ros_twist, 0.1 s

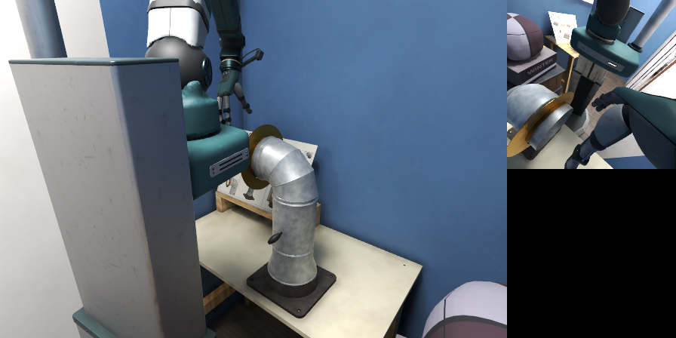R 402 117 516, 16 -27 -95, -99 2 -17, 96, tips 15 -12 123, 21 106 124, 4 106 126. Base. Camera -330 -401 707, 78 50 -37, 53 -85 -2

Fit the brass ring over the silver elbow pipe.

twist: {linear: {x: 0.006, y: 0.048, z: 0.037}, angular: {x: 0.01, y: 0.00, z: 0.11}}
gripper: {position: 0.096}
thumb: {thumb_x: 0.000, thumb_y: 0.000, thumb_z: 0.000}
index: {index_x: 0.000, index_y: 0.000, index_z: 0.000}
middle: {middle_x: 0.000, middle_y: 0.000, middle_z: 0.000}
cmd_vel: {linear: {x: 0.000, y: 0.000}, angular: {z: 0.00}}
